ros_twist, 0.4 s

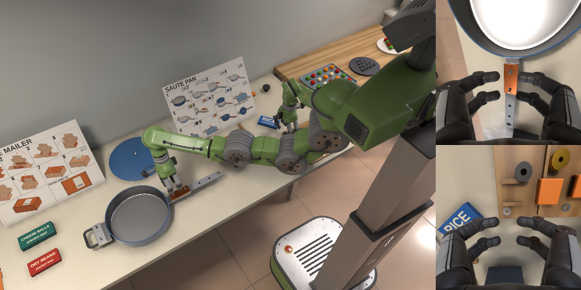R 453 16 868, 0 0 -100, -100 -1 0, 26, tips 18 -21 131, 18 21 131, -18 21 131, -18 -21 131. L 394 612 917, -25 -2 -97, 97 2 -25, 26, tips 19 21 130, 18 -21 130, -18 -21 131, -18 21 131. Base. Camera -344 764 2041, 57 -28 -77, -48 -88 -3

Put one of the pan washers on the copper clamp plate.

right_twist: {linear: {x: 0.006, y: 0.000, z: -0.069}, angular: {x: 0.00, y: 0.00, z: 0.00}}
right_gripper: {position: 0.026}
right_thumb: {thumb_x: 0.000, thumb_y: 0.000, thumb_z: 0.000}
right_index: {index_x: 0.000, index_y: 0.000, index_z: 0.000}
right_middle: {middle_x: 0.000, middle_y: 0.000, middle_z: 0.000}
right_ring: {ring_x: 0.000, ring_y: 0.000, ring_z: 0.000}
left_twist: {linear: {x: 0.000, y: 0.000, z: 0.000}, angular: {x: 0.00, y: 0.00, z: 0.00}}
left_gripper: {position: 0.026}
left_thumb: {thumb_x: 0.000, thumb_y: 0.000, thumb_z: 0.000}
left_index: {index_x: 0.000, index_y: 0.000, index_z: 0.000}
left_middle: {middle_x: 0.000, middle_y: 0.000, middle_z: 0.000}
left_ring: {ring_x: 0.000, ring_y: 0.000, ring_z: 0.000}
cmd_vel: {linear: {x: 0.000, y: 0.000}, angular: {z: 0.000}}
